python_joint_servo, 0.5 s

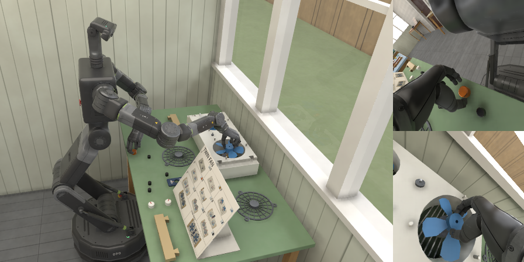R joints 67 35 -69 66 49 -56 34, 654 -257 916, 1 -1 -100, 100 0 1, 38, tips 16 18 124, 24 72 125, 7 72 125, -10 42 56, -22 42 51. L joints 44 19 -87 117 65 -67 -36, 151 -69 834, 0 0 -100, 60 80 0, 44, tips 15 -17 124, 24 -76 125, 6 -76 125, -10 -40 66, -22 -40 59. Torso joints 353. Base. Camera -34 -1679 2006, 27 80 -54, 96 -28 6
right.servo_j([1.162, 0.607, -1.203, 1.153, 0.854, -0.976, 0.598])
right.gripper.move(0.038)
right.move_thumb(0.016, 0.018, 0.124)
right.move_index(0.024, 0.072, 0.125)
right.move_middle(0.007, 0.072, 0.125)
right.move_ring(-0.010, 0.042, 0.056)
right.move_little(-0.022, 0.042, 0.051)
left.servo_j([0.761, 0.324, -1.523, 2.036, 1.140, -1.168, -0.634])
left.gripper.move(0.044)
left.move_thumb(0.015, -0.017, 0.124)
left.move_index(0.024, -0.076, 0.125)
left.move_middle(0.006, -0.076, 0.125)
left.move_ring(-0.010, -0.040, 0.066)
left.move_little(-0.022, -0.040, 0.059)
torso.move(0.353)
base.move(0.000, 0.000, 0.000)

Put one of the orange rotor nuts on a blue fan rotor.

right.gripper.move(0.024)
right.move_thumb(0.017, 0.041, 0.119)
right.move_index(0.022, 0.061, 0.123)
right.move_middle(0.006, 0.060, 0.122)
right.move_ring(-0.010, 0.042, 0.057)
right.move_little(-0.021, 0.042, 0.051)
left.servo_j([0.743, 0.325, -1.539, 2.002, 1.130, -1.143, -0.671])
left.move_thumb(0.015, -0.018, 0.124)
left.move_ring(-0.011, -0.040, 0.066)
left.move_little(-0.021, -0.040, 0.058)
